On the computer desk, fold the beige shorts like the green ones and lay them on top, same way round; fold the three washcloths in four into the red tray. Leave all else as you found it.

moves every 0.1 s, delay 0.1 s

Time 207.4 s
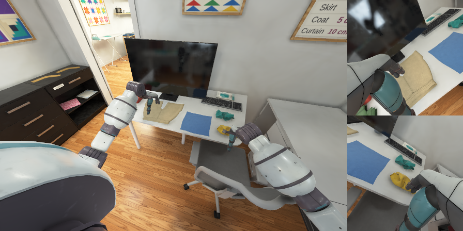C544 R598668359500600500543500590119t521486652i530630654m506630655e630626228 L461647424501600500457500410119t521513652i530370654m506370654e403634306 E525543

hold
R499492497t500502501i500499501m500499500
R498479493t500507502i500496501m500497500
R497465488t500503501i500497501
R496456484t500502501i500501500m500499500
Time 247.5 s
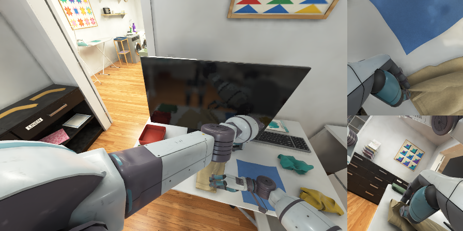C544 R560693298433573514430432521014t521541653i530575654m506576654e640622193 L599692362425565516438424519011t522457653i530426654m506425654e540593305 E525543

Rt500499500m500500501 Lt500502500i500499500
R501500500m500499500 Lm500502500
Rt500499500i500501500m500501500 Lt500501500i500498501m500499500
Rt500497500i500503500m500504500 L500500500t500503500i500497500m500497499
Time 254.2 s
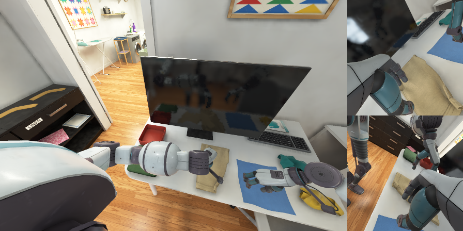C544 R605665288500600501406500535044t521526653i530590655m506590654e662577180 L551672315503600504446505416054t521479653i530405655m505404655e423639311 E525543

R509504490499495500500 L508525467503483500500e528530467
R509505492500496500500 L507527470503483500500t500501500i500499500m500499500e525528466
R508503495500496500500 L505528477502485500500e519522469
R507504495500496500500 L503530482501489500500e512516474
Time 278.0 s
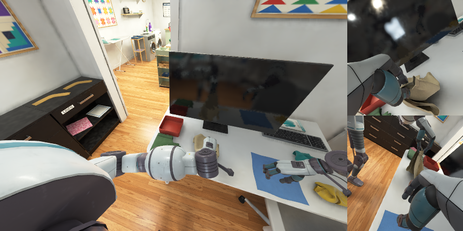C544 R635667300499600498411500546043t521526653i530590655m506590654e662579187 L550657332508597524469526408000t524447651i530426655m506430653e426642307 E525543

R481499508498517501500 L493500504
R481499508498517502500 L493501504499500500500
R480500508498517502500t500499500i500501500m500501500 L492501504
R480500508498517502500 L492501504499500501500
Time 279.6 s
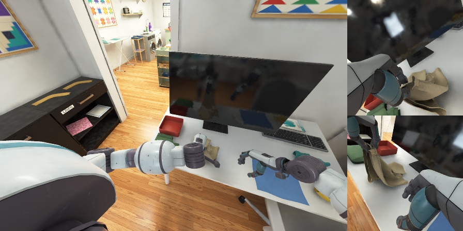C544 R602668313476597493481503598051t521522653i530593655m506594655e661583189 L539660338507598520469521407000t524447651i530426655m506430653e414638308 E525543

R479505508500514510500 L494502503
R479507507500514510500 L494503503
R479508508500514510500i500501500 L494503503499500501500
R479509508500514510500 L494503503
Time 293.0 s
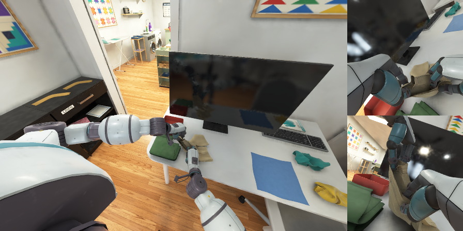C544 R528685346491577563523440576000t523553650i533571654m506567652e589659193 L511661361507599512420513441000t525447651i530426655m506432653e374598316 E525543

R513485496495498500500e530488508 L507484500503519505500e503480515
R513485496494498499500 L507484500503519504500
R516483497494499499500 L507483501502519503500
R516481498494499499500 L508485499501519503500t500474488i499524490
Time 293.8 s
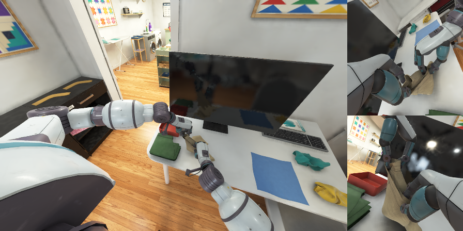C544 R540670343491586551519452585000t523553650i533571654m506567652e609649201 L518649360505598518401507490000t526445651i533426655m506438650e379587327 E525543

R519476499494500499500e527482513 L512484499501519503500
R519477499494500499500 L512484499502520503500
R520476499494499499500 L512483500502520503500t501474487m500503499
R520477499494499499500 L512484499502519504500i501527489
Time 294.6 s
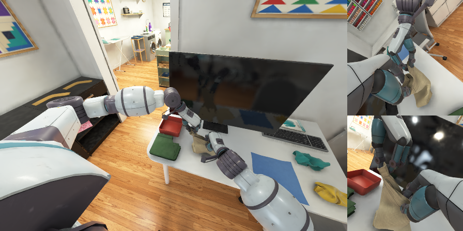C544 R554651342492593536517465592000t523554650i533571654m506567652e627634211 L529637359507598521409498542000t526444650i532424656m506439650e393583338 E525543

R521476503495502498500 L511483501504518504500
R521475504495502498500 L510483502505518505500e524491516
R522475504495502498500 L511484502505519505500e526490516
R522475505494503499500 L511484503505519506500
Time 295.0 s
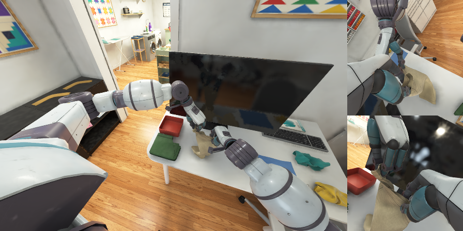C544 R561641343495595530518471594000t524554650i533572655m506567652e632628217 L534631359509596525423490563000t526443650i532424656m506439650e402581344 E525543

R523475506494503499500i496477490 L511483504505519506500
R522475507495503499500 L510484504506518506500
R522476507495503498500 L509486503506518505500
R521476506495503498500 L508486504506519506500t500476488
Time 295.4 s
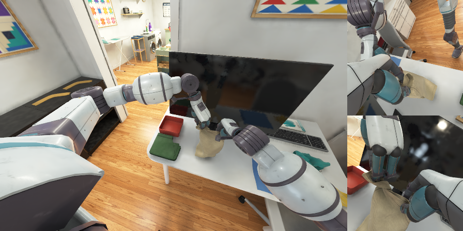C544 R568632346497597523521478595000t524554650i531572655m506566652e635622224 L540624360511595530442482579000t526443650i531424656m506439650e413578349 E525543

R520478506495502498500 L507487504506519507500
R520479506496502498500 L506487504505518507500
R520481506497503498500e509484510 L506489505505518507500
R519481506 L505489505506518508500
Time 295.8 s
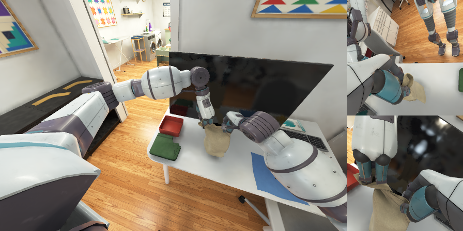C544 R574624348500598517523483596000t525554650i531573655m506566652e638616230 L544619361513593533466473590000t525442650i531423656m506438650e423574353 E525543

R518482506499503498500 L505489505506518509500
R518483506499503498500 L504490504506517509500
R517484506498503498500 L503492504505516508500e523485507
R516486506 L501493504505515508500
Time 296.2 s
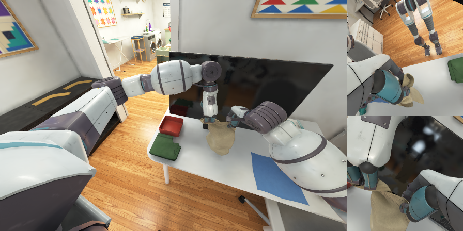C544 R579617350502599515524485596000t526554650i531573655m506566651e639612234 L548614362514592537491464593000t525442650i531423656m506438650e434570356 E525543

R514488505499502499500 L500494505504513507500
R513491503 L499496504504510506500
R510494502500502499500
L495500503
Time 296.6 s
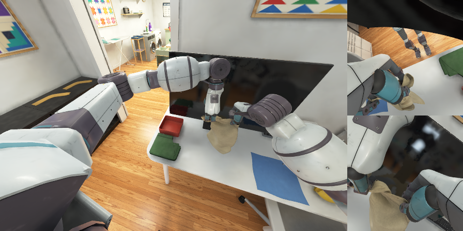C544 R582614351503599514525486596000t526554650i531573655m506565651e640609236 L550612362515591538506460592000t525442650i531424656m506438650e439566357 E525543

hold
R507498500
hold
L494502502
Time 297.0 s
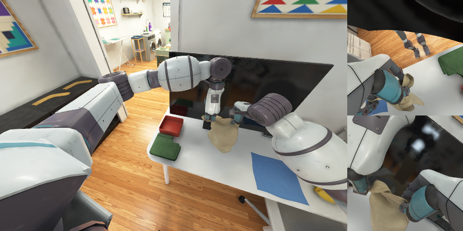C544 R582614351504599514525486596000t526554650i531573655m506565651e640609236 L550611362515591539506460592000t525442650i531424656m506438650e439566357 E525543

hold
hold
hold
hold
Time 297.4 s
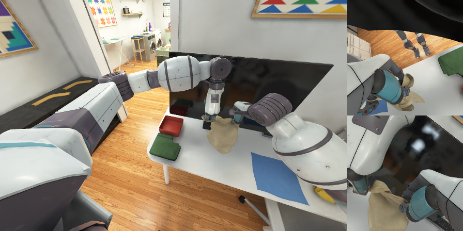C544 R582614351504599514525486596000t526554650i531573655m506565651e640609236 L550611362515591539506460592000t524442650i531424656m506438650e439566357 E525543

hold
hold
hold
hold
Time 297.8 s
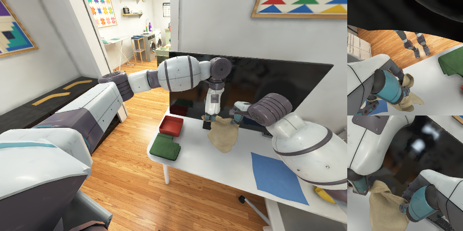C544 R582614351504599514525486596000t526554650i531573655m506565651e640609236 L550611362515591539506460592000t524442650i531424656m506438650e439566357 E525543

hold
hold
hold
hold
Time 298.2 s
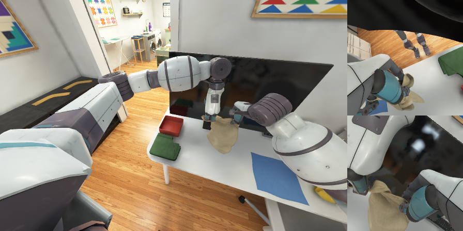C544 R582614351504599514525486596000t526554650i531573655m506565651e640609236 L550611362515591539506460592000t524442650i531424656m506438650e439566357 E525543

hold
hold
hold
hold
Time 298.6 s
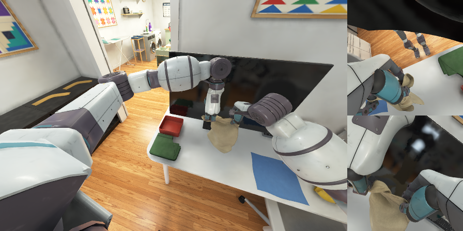C544 R582614351504599514525486596000t526554650i531573655m506565651e640609236 L550611362515591539506460592000t524442650i531424656m506438650e439566357 E525543

L500503500
L506505497
L508506496
L507505496
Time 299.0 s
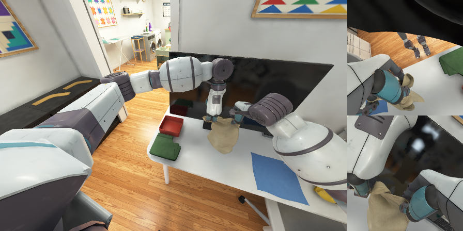C544 R583614351504599514526486596000t526554650i531573655m506565651e640609236 L552613361514591539506460592000t525442650i532424656m506438650e442567357 E525543

L503503498t499485493i497523492m500499500
Lt497502500i498512497m500493503
Lt497514503i498504499m500489504
L499501500t497516503m500487504
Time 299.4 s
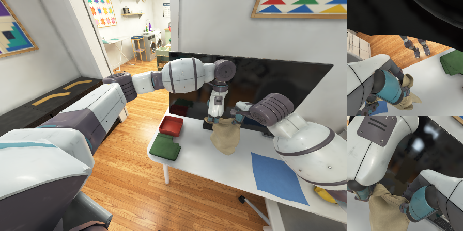C544 R583613351504599514526486596000t526554650i531573655m506565651e641609235 L553613361514591539506460591000t524445650i530424656m506437651e443567357 E525543

Lt496517503i500503498m500487504
Lt496515503m500487504
Lt498512502i500501499m500490504
Lt500512502i500497500m500491503
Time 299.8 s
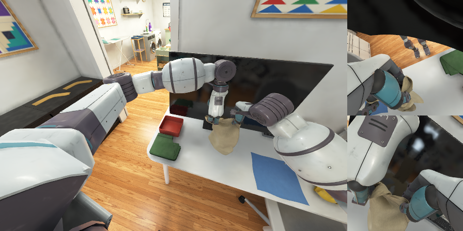C544 R583614351504599514526486596000t526554650i531573655m506565651e640609235 L554613361514591539506460591010t520458653i530429654m506425654e443567357 E525543

L499501500500500501500t501514502i500492501m500489502
Li501491501
L499501501t502512501i501490501m500493500
Lt502511501i501491501
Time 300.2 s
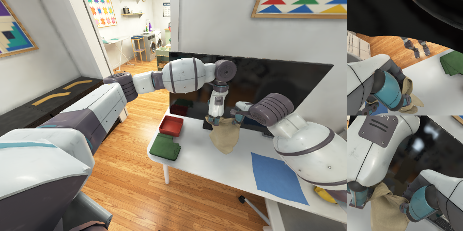C544 R583613351504599514526486596000t526554650i531573655m506565651e640609235 L554613361513591539507460592024t519464653i530424654m506417656e444567357 E525543

Lt503513500i501489501m500494499
Lt503514500i501488501m499494500
Li500489501
Lt503515501i500488501m499494500
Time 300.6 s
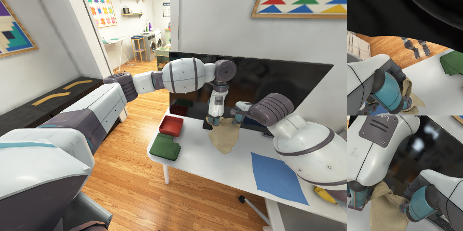C544 R583613351504599514526486596000t526554650i531573655m506565651e641609235 L554613361513591539507460592032t520468652i530417653m506413654e444567357 E525543

Lt503518501i500485501m500492500
Lt504518501i501485501m500492500
Lt504518501i501486501
Lt503508502i501493501
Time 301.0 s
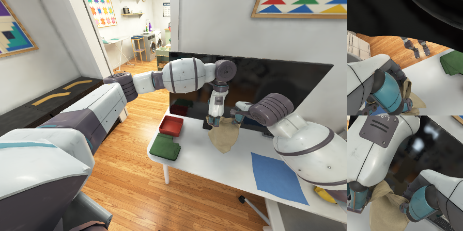C544 R583613351504599514526486596000t526554650i531573655m506565651e640609236 L554613361514591539507460592043t520472652i529410654m506408654e444567357 E525543

Lt502489499i501506499m500504499
Lt503475495i500515497m500509498
Lt504469491i500521496m500512498
Lt503479494i500515497
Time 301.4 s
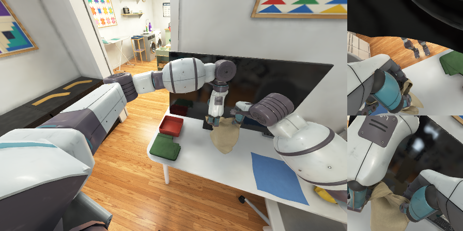C544 R583613351504599514526486596000t526554650i531573655m506565651e641609235 L553613361513591539507460591011t523451648i529423651m506416652e444567357 E525543

L499499500t501492498i500506499
L495493502499497499500t500505502i500499501m500499501
L489486505498494498500t499515505i500495502m500497502
L483481508497490496500t498525506i500487503m500492503
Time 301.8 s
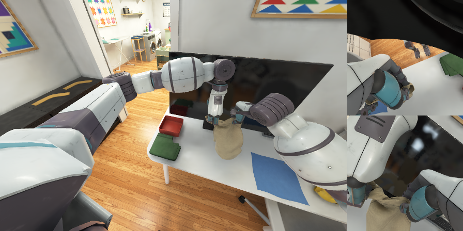C544 R583613351504599514526486595000t526554650i531573655m506565651e640609235 L551611362513592538502461592008t523450649i529424652m506419652e441566357 E525543

L480481509496487496500t498525505i500483503m500489502
L480488510495485496500t499519502i500485501m500490501e472497497
L481496509495484496500i500493500
L483500508495484496500
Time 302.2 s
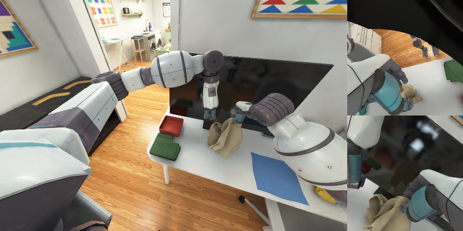C544 R584613351504599514526486595000t526554650i531573655m506565651e641609235 L543606365511593535482467593048t521476653i530407655m506408654e430565356 E525543

L484501506495484496500
L484500506495483496500
L483501505495483496500
L484500504495483496500
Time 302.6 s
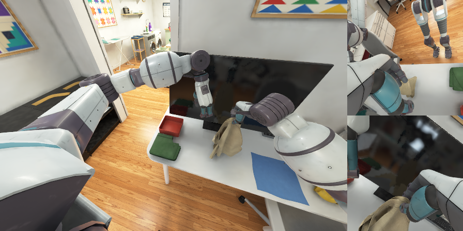C544 R583613351504599514526486595000t526554650i531573655m506565651e640609235 L537606368508595531458475587050t521477653i530407655m506407654e419568353 E525543

L485501503495484496500
L486501503496484496500
L486501503496484496500e472500490
R500500500 L486501502495484495500
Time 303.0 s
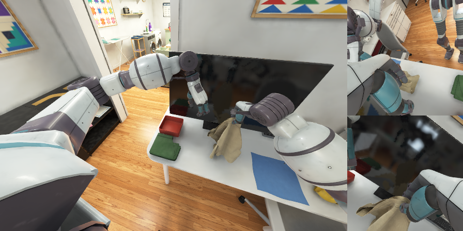C544 R583613351504599514526486595000t526554650i531573655m506565651e640609235 L531606368506596526438483577050t521477653i530407655m506407654e409569349 E525543

L485501503495483495500
L484502502495483496500
L484502502496484496500
L485502502496484496500
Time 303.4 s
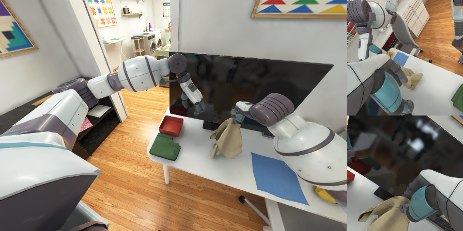C544 R583613351504599514526486595000t526554650i531573655m506565651e641609235 L525607369507598521421492561050t521477653i530407654m506407654e398570344 E525543

L485503501497483497500
L485505501497482497500
L485505501498483497500
L484508500498483497500
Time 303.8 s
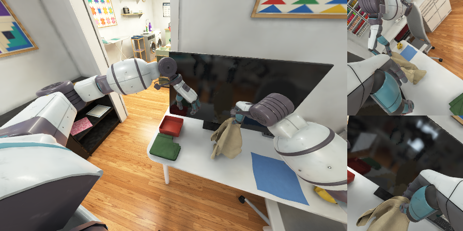C544 R583613351504599514526486595000t526554650i531573655m506565651e640609235 L519609370506598518408498540050t521477653i530407654m506407654e388569339 E525543

L484508500498483497500e475494484
L484510499498483498500
L484510499498483498500
L484513497497483497500
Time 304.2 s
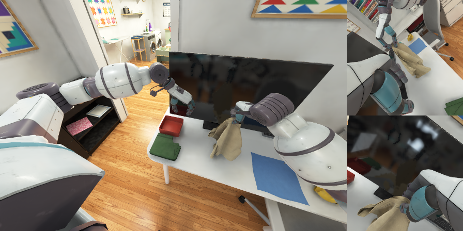C544 R584613352504599514526485595000t526554650i531573655m506565651e641609235 L512612370504599517401502516050t521477653i530407654m506407654e378568332 E525543

L484513498498483497500
L485512498498484497500
L486511498498485498500
L488510498498487498500
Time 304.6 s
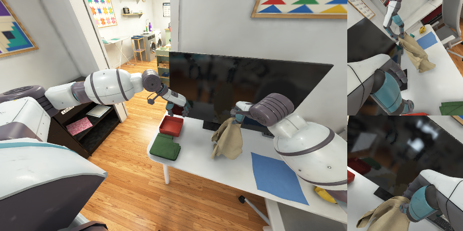C544 R584613351504599514526486595000t526554650i531573655m506565651e641609235 L506617369505599514400506493050t521477653i530407654m506407654e370567326 E525543

L491507498499491499500
L495504499500495499500
hold
hold
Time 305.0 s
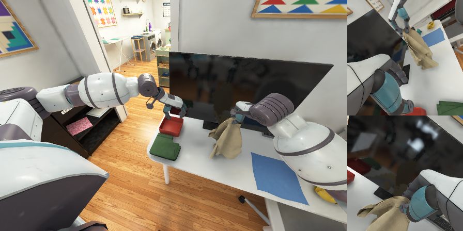C544 R584614351504599514526486595000t526554650i531573655m506565651e641609235 L504619368505599514402507484050t521477653i530407654m506407654e367566323 E525543

hold
hold
hold
L500501501
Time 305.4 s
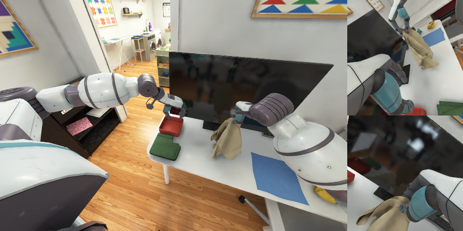C544 R584614351504599514526486595000t526554650i531573655m506565651e640609235 L504619368505599514402507484050t521477653i530407654m506407654e367566323 E525543

hold
hold
hold
hold
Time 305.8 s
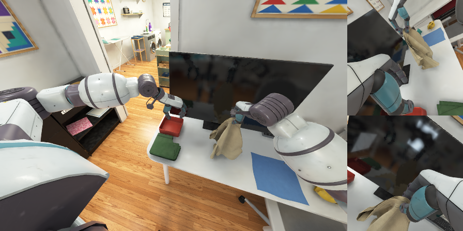C544 R583614351504599514526486595000t526554650i531573655m506565651e640609235 L504620368505599514402507484050t521477653i530407654m506407654e367566323 E525543

hold
hold
hold
hold
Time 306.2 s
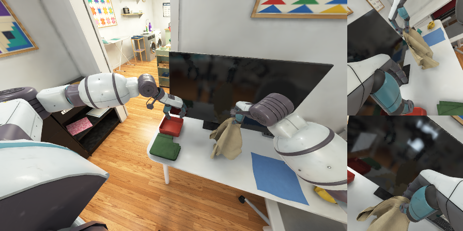C544 R584614351504599514526486595000t526554650i531573655m506565651e640609235 L504620368505599514402507484050t521477653i530407654m506407654e367566323 E525543

hold
hold
hold
hold
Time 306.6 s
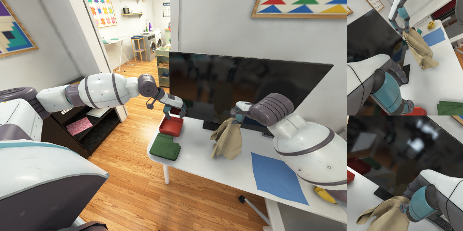C544 R584614351504599514526486595000t526554650i531573655m506565651e640609235 L504620368505599514402507484050t521477653i530407654m506407654e367566323 E525543

hold
hold
hold
hold
